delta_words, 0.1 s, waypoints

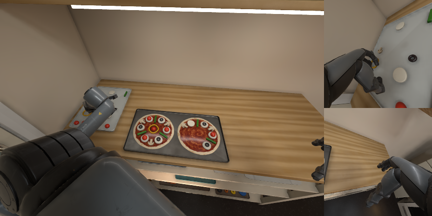R 446 357 128, 0 100 0, 71 0 71, 96, tips 17 -13 122, 29 106 123, 6 107 125, -18 107 121. L -372 547 452, -15 98 -9, 72 4 -69, 22, tips 17 -20 107, 26 -72 109, 6 -44 74, -13 -40 66. Base. Head 38 48. Camera 1451, 0 74 67, 100 0 0

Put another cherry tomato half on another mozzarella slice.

R right 0 ccw 1 L left 62 down 8 near 38 tipnear 1 ccw 15 tipleft 1 open 1t500500500i500500500m500500500r500500500 B500500501 E496501
